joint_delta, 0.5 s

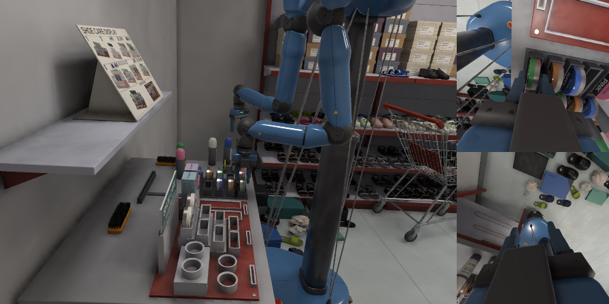R joints 52 -2 101 1 -99 0, 295 -484 927, 1 0 -100, -79 -62 -1, 59. L joints -20 -21 111 5 -89 110, 290 120 891, 0 -9 -100, 100 0 0, 34. Torso joints 836. Base. Camera 381 1239 1421, -2 -94 -35, -100 0 5

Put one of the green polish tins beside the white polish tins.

L500500503500498500478 B500500500
